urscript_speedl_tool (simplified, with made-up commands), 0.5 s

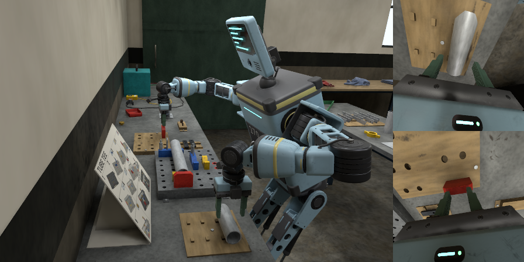R -175 543 1700, 0 100 0, -22 0 98, 38. L 130 566 840, 0 100 0, 99 0 17, 69. Base. Camera 649, 1 33 95, 100 -4 0

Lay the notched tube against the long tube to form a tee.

right: speedl(in_tool([0.000, 0.000, 0.000, 0.00, 0.00, 0.00]), a=5)
right: rq_move(168)
left: speedl(in_tool([0.002, -0.003, 0.060, -0.01, 0.02, 0.00]), a=5)
left: rq_move(94)
set_base([0.000, 0.000, 0.000])
